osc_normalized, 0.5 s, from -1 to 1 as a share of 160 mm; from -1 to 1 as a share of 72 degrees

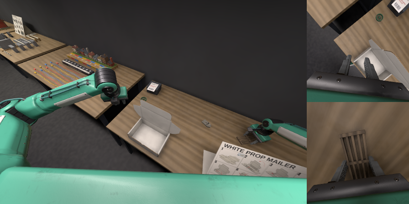R 459 -685 12, 0 0 -100, 98 20 0, 57. L 503 198 337, 30 7 -95, 20 -98 -1, 35. Base. Camera 131 2 782, 65 2 -76, 3 -100 0

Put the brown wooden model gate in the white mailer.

[0.004, -0.003, 0.221, 0.000, 0.000, 0.000, 0.03, 0.003, -0.004, -0.001, 0.000, 0.000, 0.000, 0.35, 0.000, 0.000, 0.000]
